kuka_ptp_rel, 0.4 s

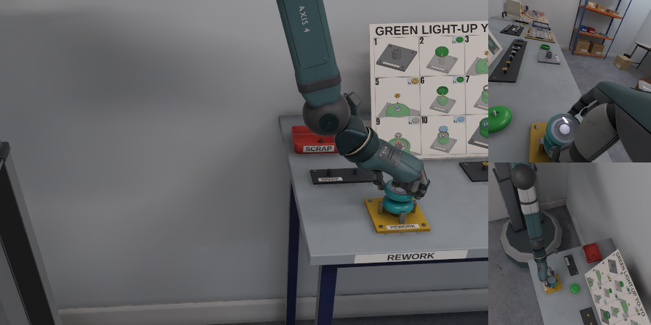R joints 10 95 70 -30 39, 674 -77 64, 29 33 -90, 76 -65 1, 34, tips 14 13 124, 15 78 125, 6 45 63. Torso joints 938. Camera 263 -808 627, 14 83 -53, 98 -17 -2

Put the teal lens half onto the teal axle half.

PTP_REL {A1 0.51, A2 8.67, A3 -2.90, A4 -20.63, A5 23.65}
GRIP(18.6)
